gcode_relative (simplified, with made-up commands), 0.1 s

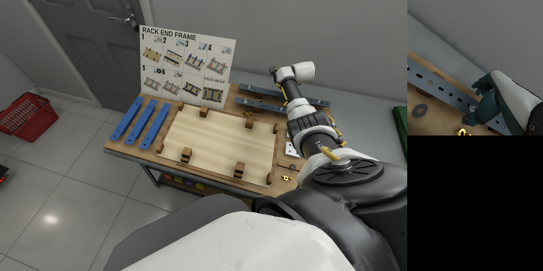R 484 -665 62, -1 0 -100, 72 -69 0, 62, tips 15 -3 125, 22 81 129, 4 67 125, -13 74 122, -27 76 109. Base. Head -26 57. Camera 55 -37 709, 48 -23 -84, -44 -90 0

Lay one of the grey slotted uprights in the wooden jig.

G91 G1 X0.0 Y0.0 Z0.0 A0.0 B0.0 C0.0 S52.9
M100 (thumb) -0.1 11.4 -1.2
M100 (index) -0.3 4.5 -0.3
M100 (middle) 0.0 -10.9 -1.0
